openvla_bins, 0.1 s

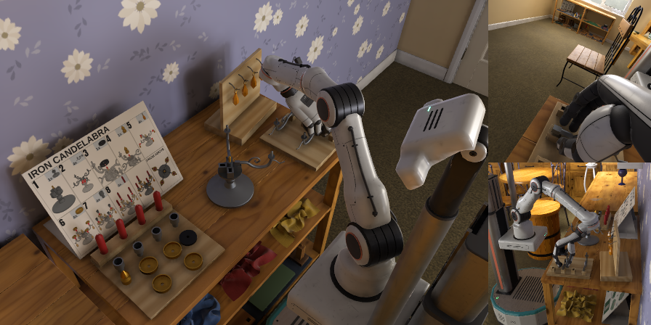R 267 -129 1650, 20 53 83, 78 43 -46, 20, tips 21 46 176, 33 87 178, 8 87 178, -14 57 94, -30 55 85. Base. Camera 1154, 1 -69 -72

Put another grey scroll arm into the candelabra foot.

128 128 128 128 128 128 28 129 131 128 128 126 128 128 126 128 128 128 128 128 128 128 128 128 128
